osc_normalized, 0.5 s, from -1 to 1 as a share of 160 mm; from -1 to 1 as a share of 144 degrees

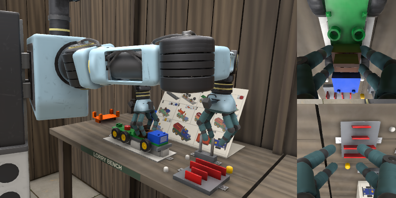R 433 -331 160, 0 0 -100, -32 95 0, 34, tips 18 -25 131, 19 25 131, -19 25 131, -19 -25 131. L 386 11 81, 4 -18 -98, 96 28 -1, 40, tips 18 28 130, 19 -28 131, -19 -28 131, -19 28 130. Base. Camera -83 -817 389, 49 85 -18, 87 -49 4

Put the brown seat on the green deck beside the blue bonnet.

[0.000, 0.000, 0.000, 0.000, 0.000, 0.000, 0.39, 0.000, 0.000, 0.000, 0.000, 0.000, 0.000, 0.000, 0.000, 0.000, 0.000, 0.000, 0.000, 0.000, 0.000, 0.000, 0.000, 0.000, 0.000, 0.11, 0.000, 0.117, 0.018, 0.000, -0.169, 0.038, 0.000, -0.169, 0.038, 0.000, 0.168, 0.038, 0.000, 0.000, 0.000]
